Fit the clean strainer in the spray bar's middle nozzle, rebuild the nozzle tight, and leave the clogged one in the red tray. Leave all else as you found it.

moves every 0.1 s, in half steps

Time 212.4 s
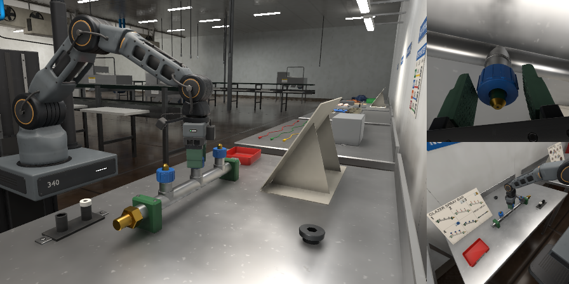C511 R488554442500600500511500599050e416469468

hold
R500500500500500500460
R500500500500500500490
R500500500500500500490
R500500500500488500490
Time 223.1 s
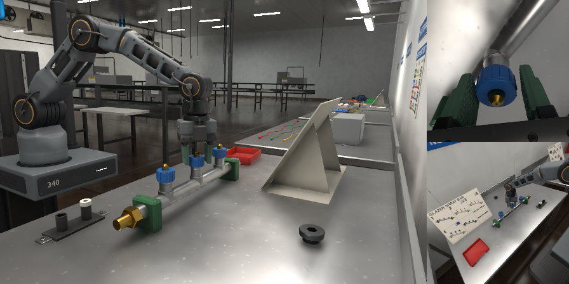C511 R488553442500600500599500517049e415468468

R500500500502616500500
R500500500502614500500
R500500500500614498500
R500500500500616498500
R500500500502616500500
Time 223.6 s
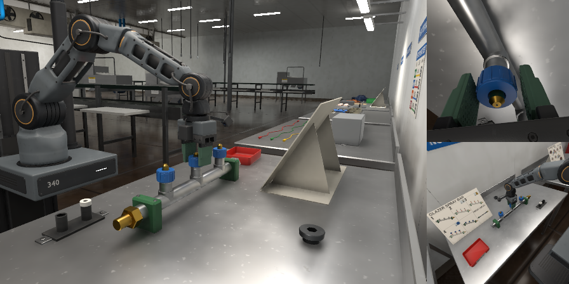C511 R488553442500600500564500423049e415468468

R500500500502616500500
R500500500502616500500
R500500500500614500500
R500500500500614500500
R500500500500616498500
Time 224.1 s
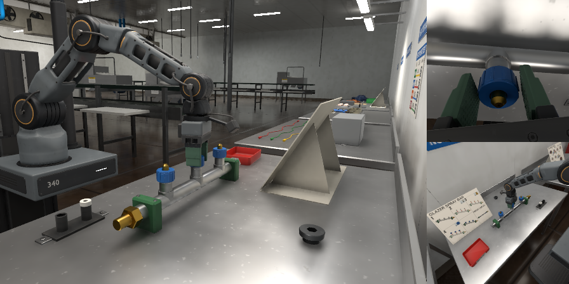C511 R488553442500600500466500406049e416469468

R500500500502614498500
R498498500502614498500
R500500500502616500500
R500500500500616500500
R500500500500616500500
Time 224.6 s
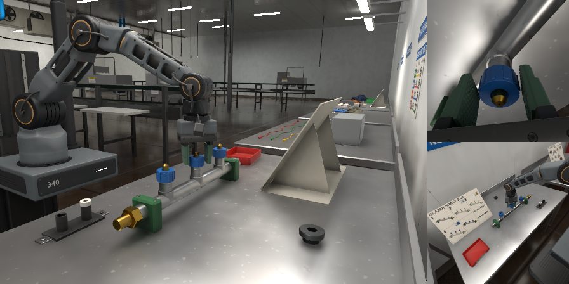C511 R488553442500600500402500482049e416469468

R500500500500614498500
R500498500502614498500
R500500500502616498500
R500500498500616500500
R500500500500616500500
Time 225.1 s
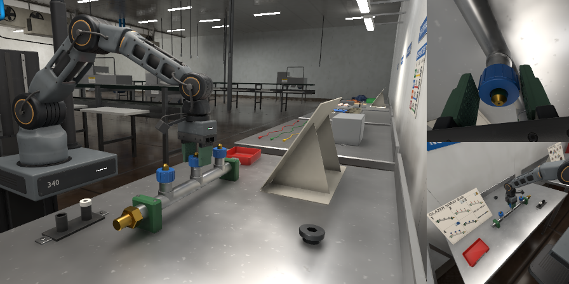C511 R488553442500600500435500576049e415469468

R500500500500616498500
R500500500502610498460
R500500500502590500460
R500500500500566500460
R500500500500538500500
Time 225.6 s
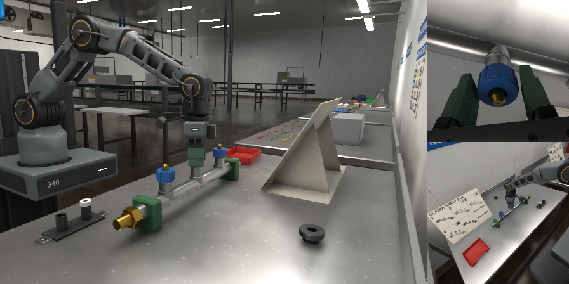C511 R488553442500600500509500600045e416469468

hold
R500500500500502500460
hold
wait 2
R500500500500476500500
R500500500500450500500
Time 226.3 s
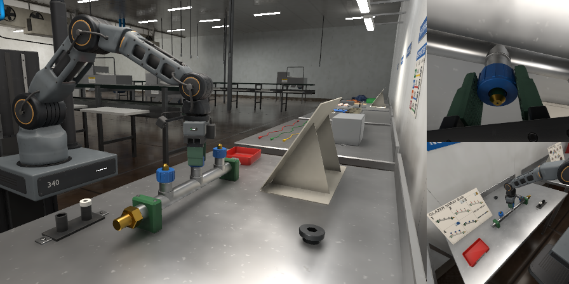C511 R488553442500600500506500600039e415469468

R500500500498420500500
R500500500498398500500
R500500498498386500500
R500500498498384500500
R500500498496384499500
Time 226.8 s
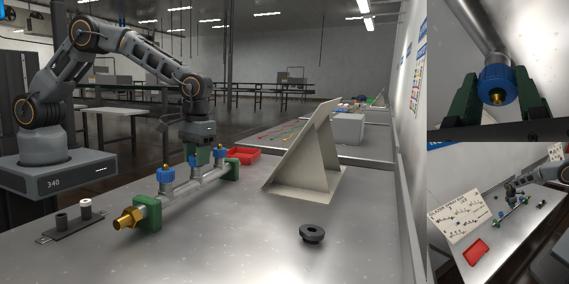C511 R488553442500600501426499567039e415469468

R500500498496386499500
R501500496496386499500
R503500496498384500500
R503500496498384500500
R503500496498384498500
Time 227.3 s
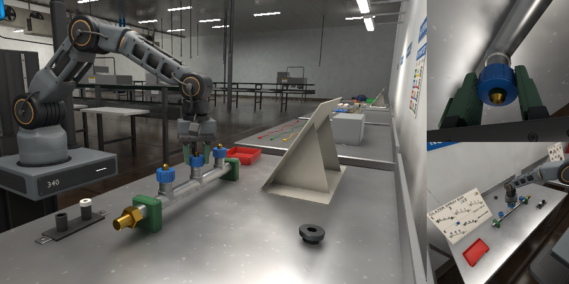C511 R488552442499600501404500471039e415469468

R503500496498384500500
R505500497498384500500
R505500497498386498500
R505500497498386498500
R505500497498386498500
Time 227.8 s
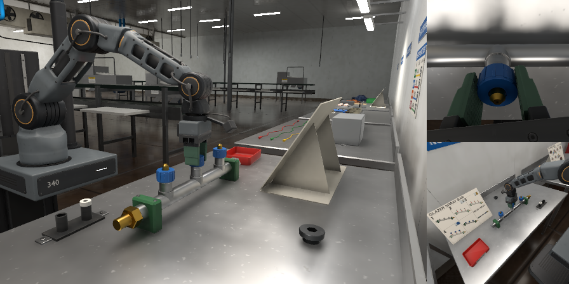C511 R487552442499600501477501403039e415468468

R504500499498384500500
R506500499496384499500
R506500499498384498500
R504500499498384498500
R504500501498386498500
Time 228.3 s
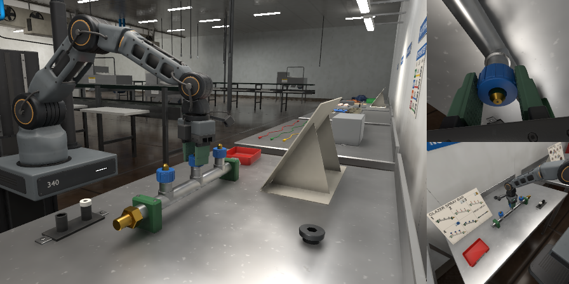C511 R488552442499600501572501431039e415469468

R504500501498384498500
R504500501498384498500
R504500501498384498500
R504500501498386498500
R502500502498384498500
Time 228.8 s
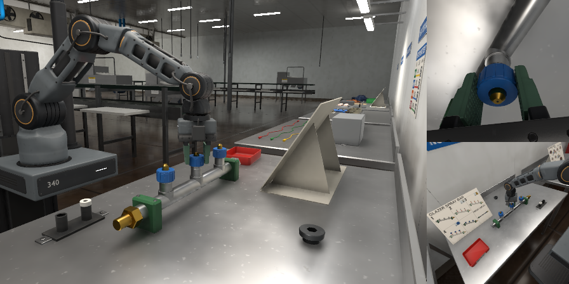C511 R488552442499600501596501527039e416469468

R502500502498388498510
R502500502498408498500
R502500502498436498500
R500500502500486498500
R500500500500534498500
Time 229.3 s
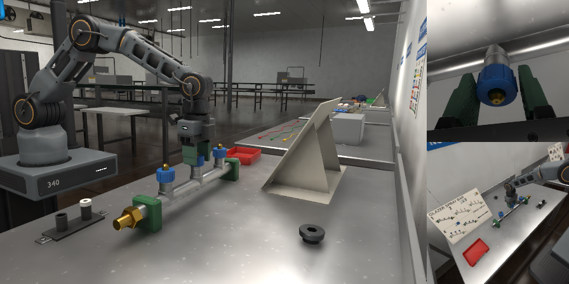C511 R488552442500600500559500581049e415468468

R500500498500576498500
R500500500500602500500
R500500500502614500500
R500500500502614498500
R500500500500614498500
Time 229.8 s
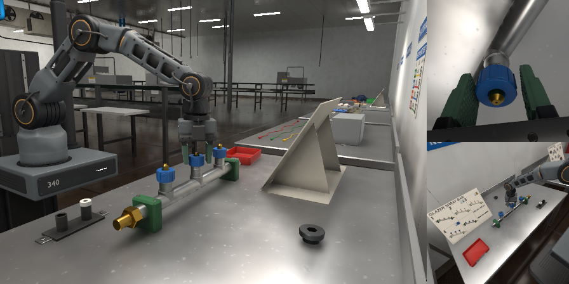C511 R488552442500600500600500507049e415468468

R500500500500614500500
R500500500502614500500
R500500500502616500500
R500500500502614498500
R500500500500614498500
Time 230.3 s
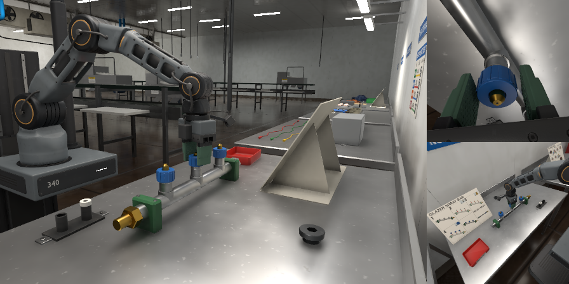C511 R488552442500600500557500418049e415468468

R500500500500614500500
R500498500502610500460
R500500500502592500460
R500500498500564500460
R500500500500514500500
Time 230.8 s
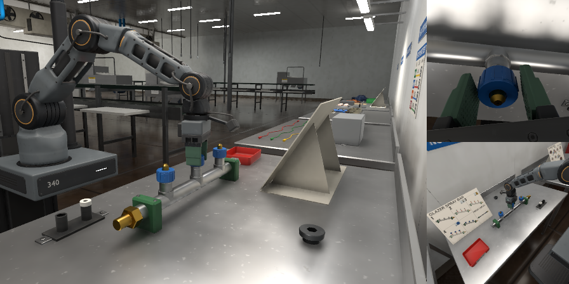C511 R488552442500600500475500403049e415468468

R500500500500466500500
R500500500500424500460
R500500500500398500500
R500500500498386500500
R498500498498386500500
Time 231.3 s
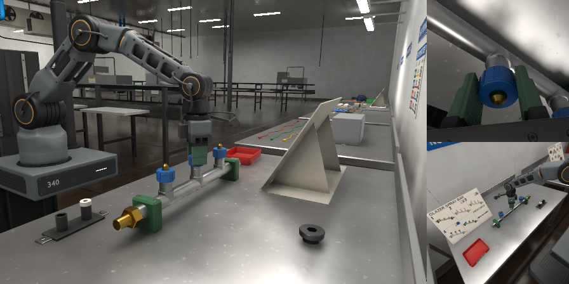C511 R488552442500600500539500408039e415468468

R500500498498386500500
R500500498498386500500
R500500498498384500500
R501500496496384499500
R501498496496386499500
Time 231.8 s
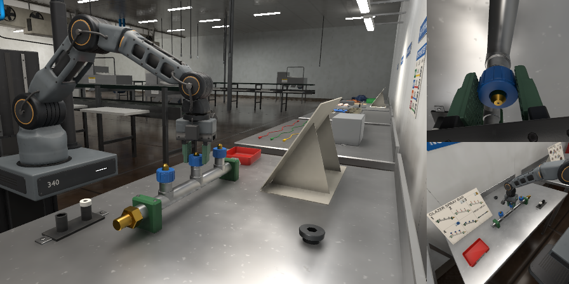C511 R488552442500600501599500487039e415468468

R503498496496386499500
R503498496498386500500
R503496496498390500500
R503496496498408498500
R505494497498432498500
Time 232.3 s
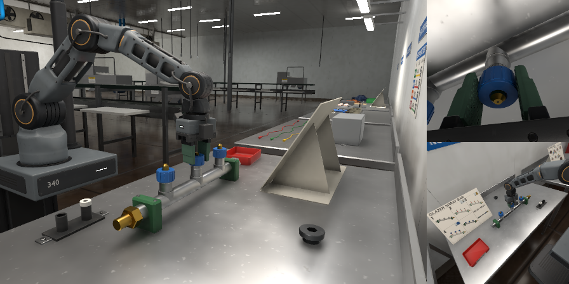C511 R488552442499600500567500575039e415468468

R505496497498464498500
R502498498500488500500
hold
R500500500500500500500
R500498500
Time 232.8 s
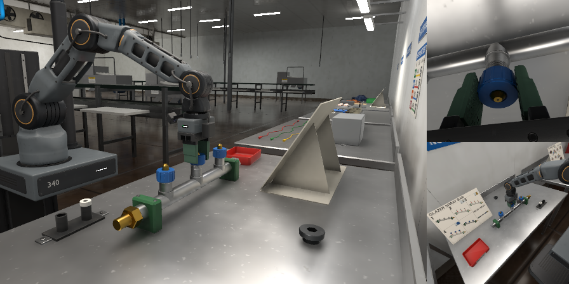C511 R488551442500600500554500584039e415468468

R500480500
R500462500
R498452502500504500500
R491454504500510500500
R475464516500530500500
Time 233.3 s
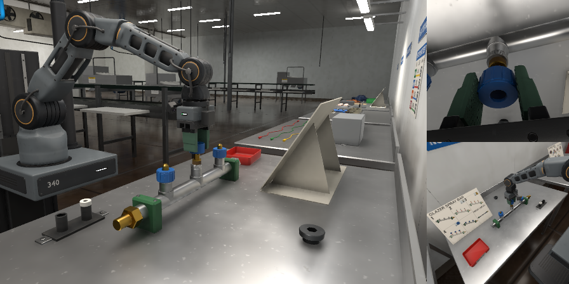C511 R487543442500600500556500583039e412465469

R456476526500554500500
R448488529502578500500
R450498527502590500500
R459508523502598500500
R466512520502598500500
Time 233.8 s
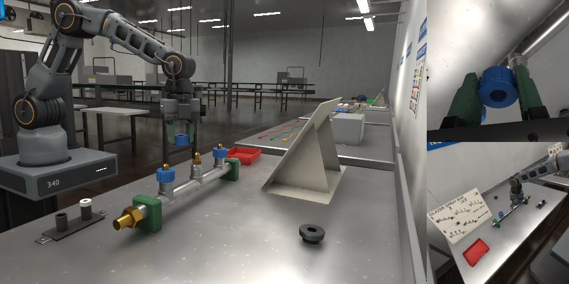C511 R476540449500600500596500528039e402457474

R472518517502598500500
R477522514500598500500
R480526510500598500500
R482528509502598500500
R486530508502598500500
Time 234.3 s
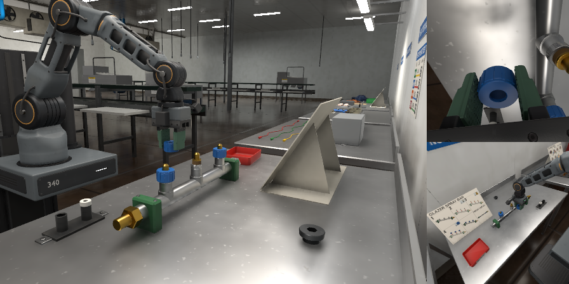C511 R470546453500600500582500443039e399455475

R489534506502598500500
R491536506500598498500
R491538504500598498500
R491544504500598500500
R493554505502594500500
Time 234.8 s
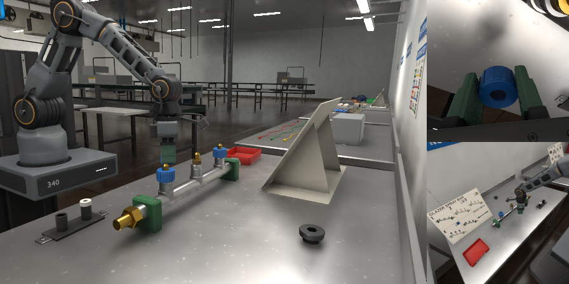C511 R467556454500600500508500400039e402456474

R493568505502572500500
R495578503500546500500
R498570502500522500500
R498554502
R498536500500500498500
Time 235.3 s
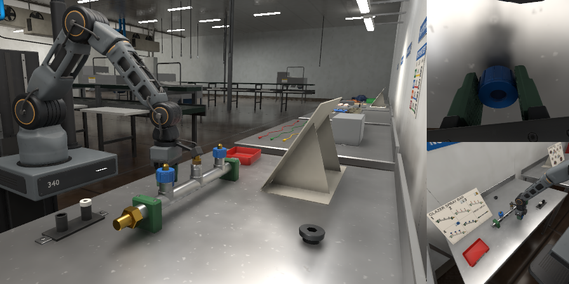C511 R466573455499600500470500405039e410462472

R500524500500500498513
R500514500
hold
hold
hold
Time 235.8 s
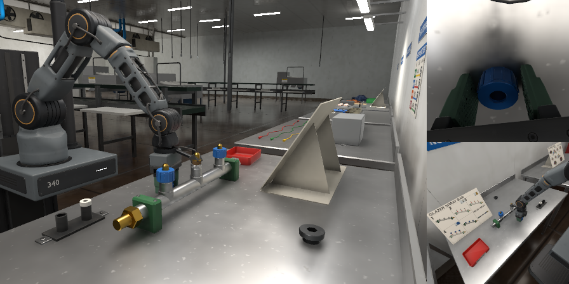C511 R466577455500600500470500405052e412464472

hold
hold
hold
R500480500
R500458500498500500484
R502434500497500495500
